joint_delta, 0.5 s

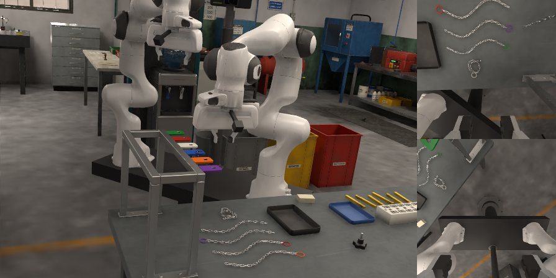R joints 45 2 7 78 0 99 51, 405 67 472, 0 0 -100, 0 -100 0, 80. L joints -6 -17 8 129 3 68 46, 522 339 274, 0 0 -100, 72 -69 0, 32. Camera 1718 864 667, -86 -42 -29, -46 88 9

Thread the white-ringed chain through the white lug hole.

L491417527709530375489500
